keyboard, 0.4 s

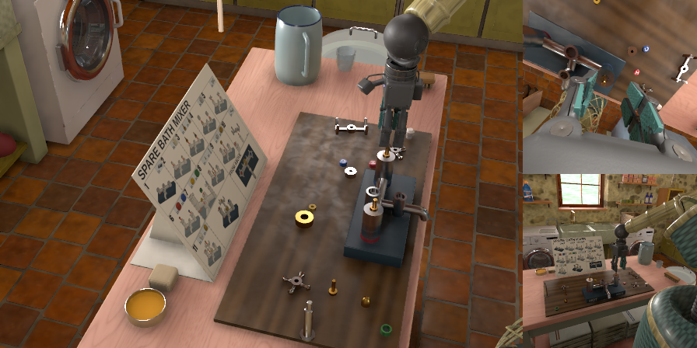R 279 881 1159, 0 100 0, 11 0 99, 52. Base. Camera 1925, 0 65 76, 100 0 0

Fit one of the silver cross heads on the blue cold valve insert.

> d27 f12 w70 e5 z19
